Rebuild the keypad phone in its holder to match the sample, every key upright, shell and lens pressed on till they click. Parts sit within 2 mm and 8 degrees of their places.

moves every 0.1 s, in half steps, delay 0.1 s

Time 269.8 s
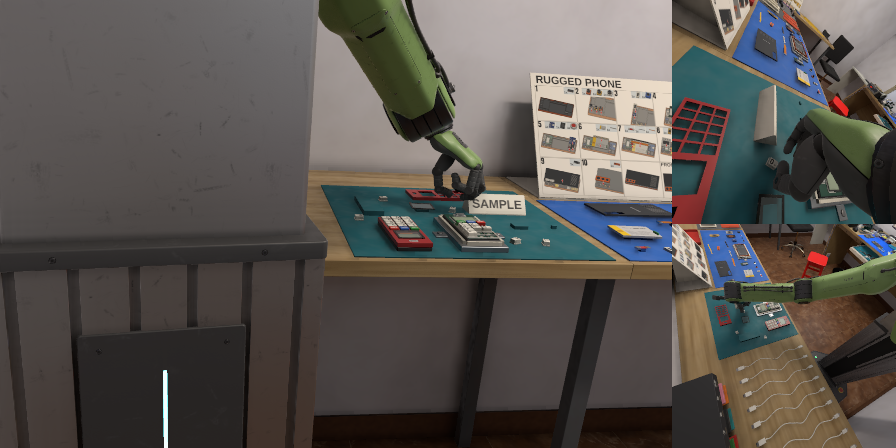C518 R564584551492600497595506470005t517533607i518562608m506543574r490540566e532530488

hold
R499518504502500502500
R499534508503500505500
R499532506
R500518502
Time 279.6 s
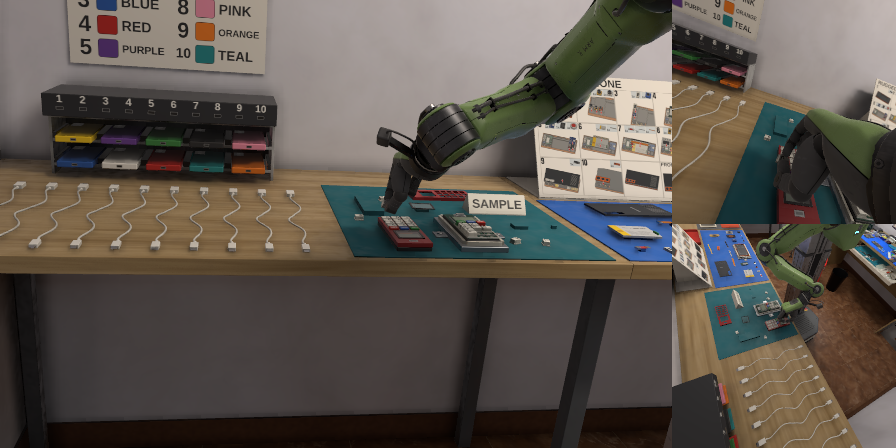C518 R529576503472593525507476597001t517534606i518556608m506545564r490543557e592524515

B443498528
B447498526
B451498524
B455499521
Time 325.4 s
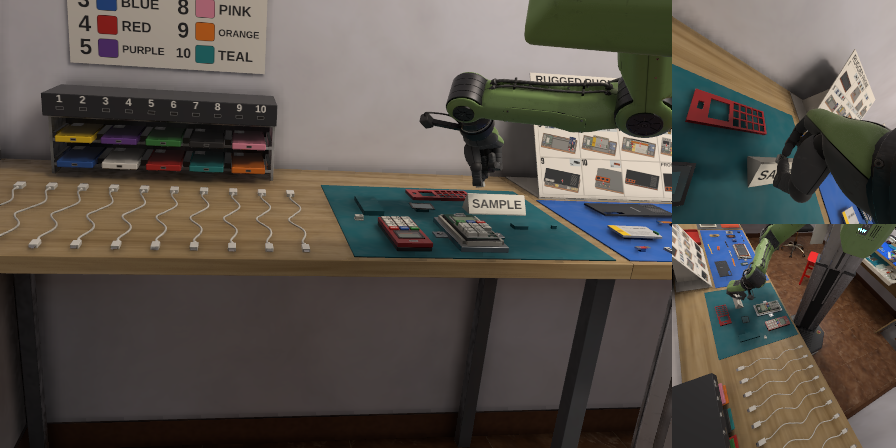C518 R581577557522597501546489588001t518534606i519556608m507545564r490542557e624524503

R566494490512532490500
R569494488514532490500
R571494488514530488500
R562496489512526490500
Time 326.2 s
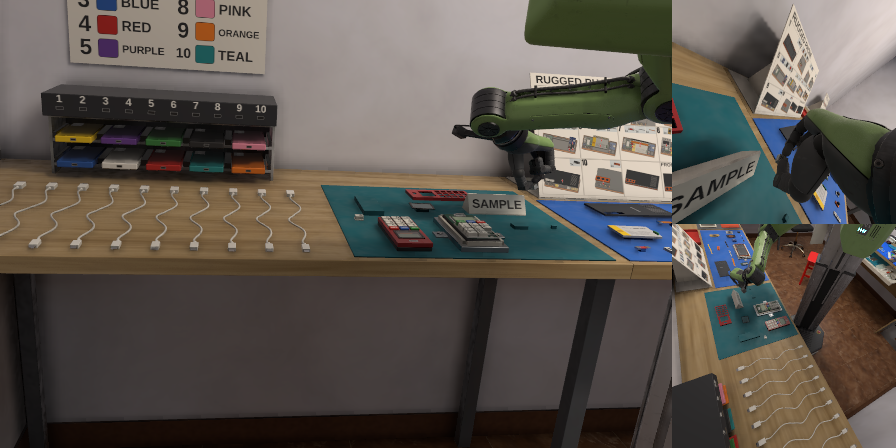C518 R604575553535593506571469564001t518534606i519556608m507545564r490542557e632518503

R500500500
B500500501
B497500505
B490500514
B483500522
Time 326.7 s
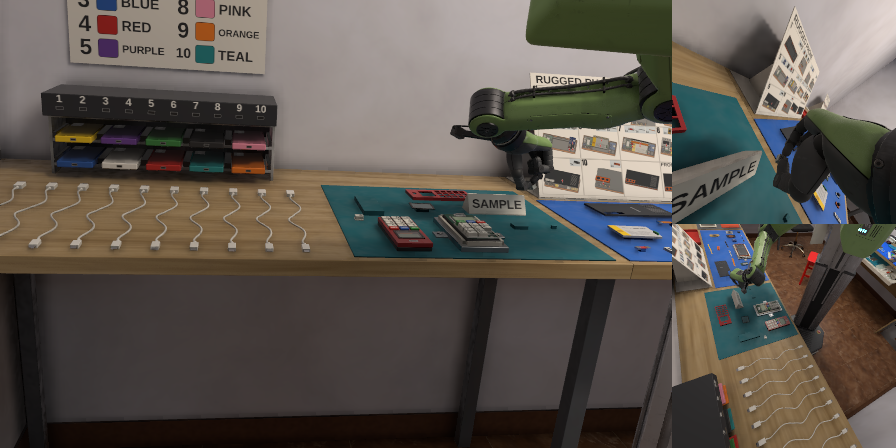C518 R603575553535593507569469565001t518534606i519556608m507545564r490542557e632518503

B475500527
B468499534
R500500498 B462499542
B457499549
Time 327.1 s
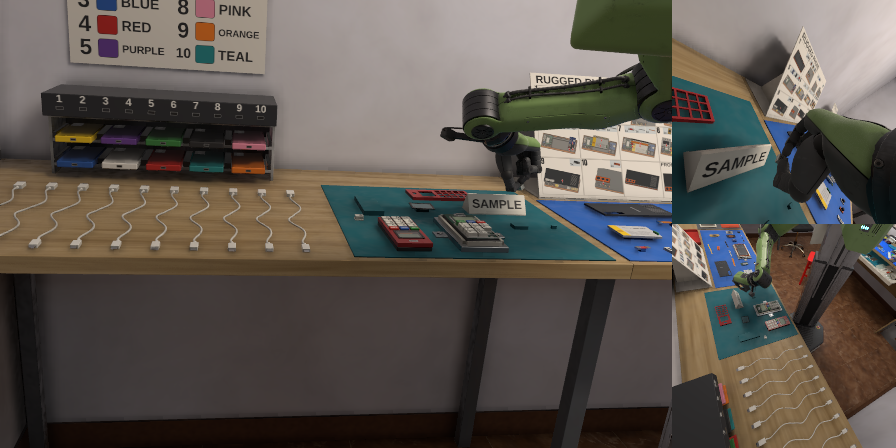C518 R595575549534593511561469573001t518534606i519556608m507545564r490542557e631518504

B453499556
R500498500 B449498564
B445498570
B443497575
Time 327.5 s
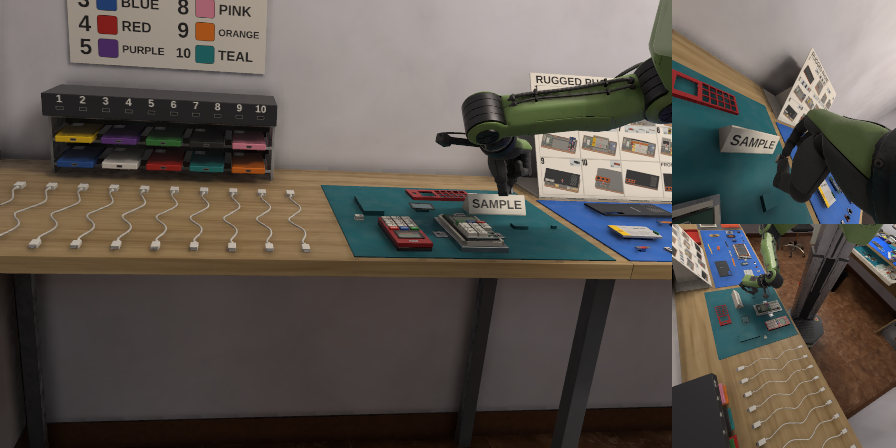C518 R588575541531593517546469583001t518534606i519556608m507545564r490542557e631519502

B442497577
B441497579
B442497578
R500500500 B444497578
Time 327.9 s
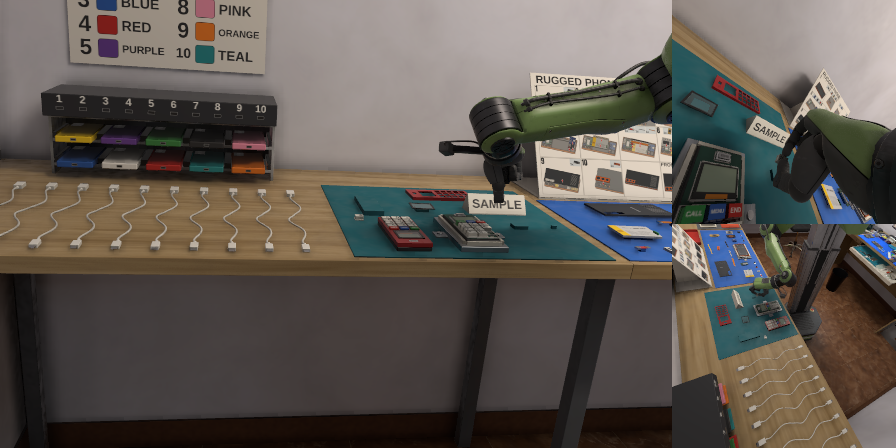C518 R581575528527593524525469592001t518534606i519556608m507545564r490542557e632518501

B446497575
B449497571
B453498566
B458498558
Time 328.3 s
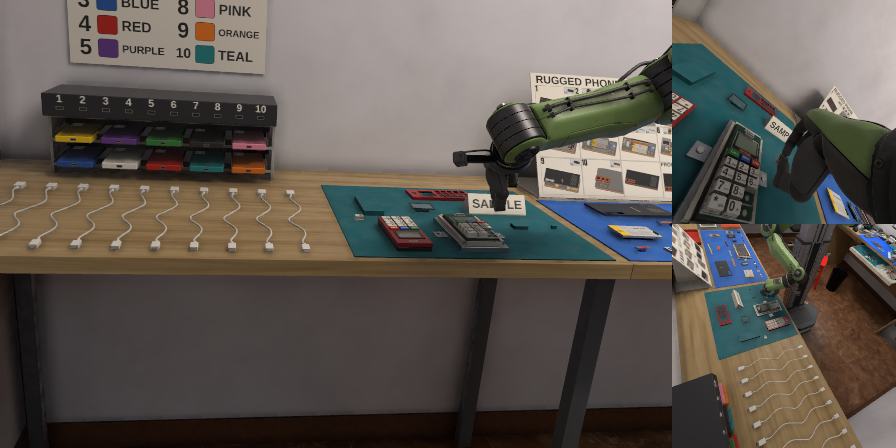C518 R576575515521593529505469595001t518534606i519556608m507545564r490542557e631518500

B464498551
R498502500 B470499542
B476499532
R500502500 B484500522
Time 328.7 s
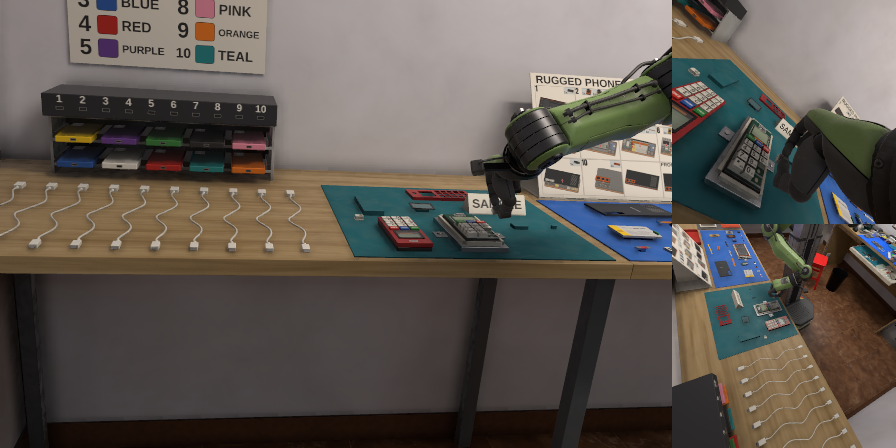C518 R575575507516593532491469595001t518534606i519556608m507545564r490542557e631518499

B491500513
R500502500
hold
hold
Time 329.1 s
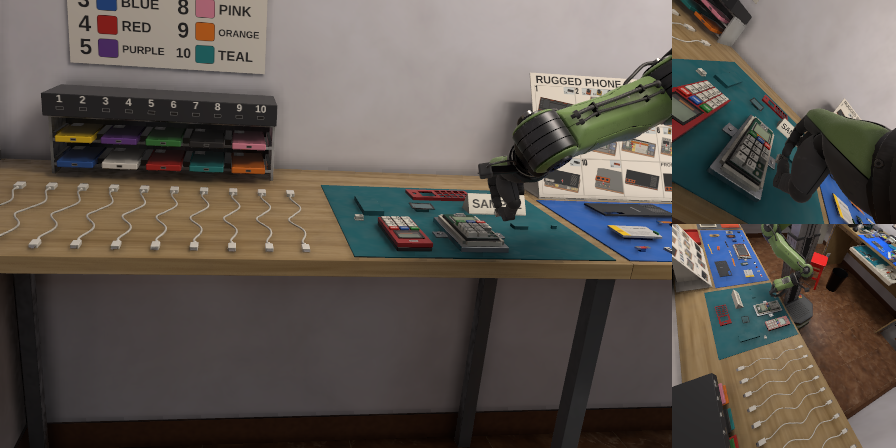C518 R575575506515593532488469594001t518534606i519556608m507545564r490542557e632518500

hold
hold
hold
R496512497495496503500 B500500500
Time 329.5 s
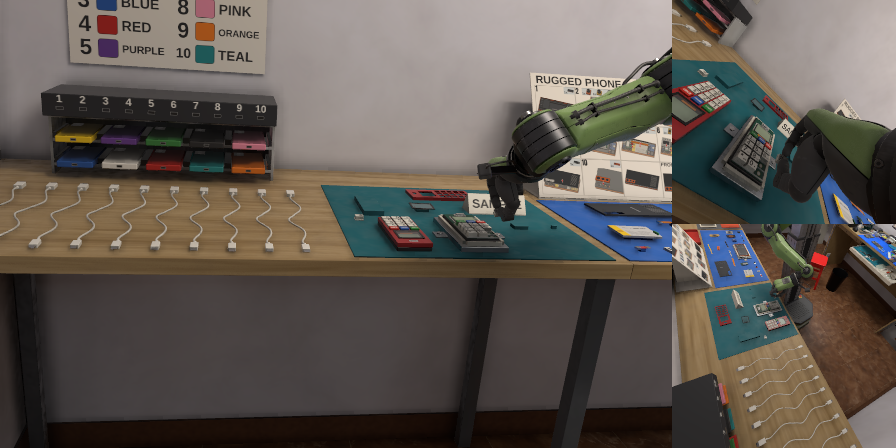C518 R575575505515593532488469594001t518534606i519556608m507545564r490542557e632518500

R493522495493494505500
R493524495493494505500
R493518495493496505500
R496510497
